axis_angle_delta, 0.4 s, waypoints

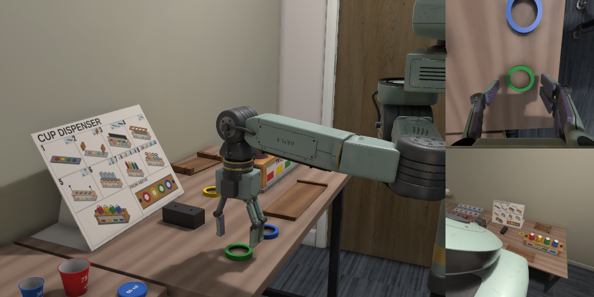R 519 309 50, 0 0 -100, -100 9 0, 77. Base. Camera 125 1189 507, 42 -87 -26, -90 -44 -1

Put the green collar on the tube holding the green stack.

position: -0.2 0.1 -3.0; rotation: 0.70 -0.15 0.69 0.7
base: 0.0 0.0 0.0
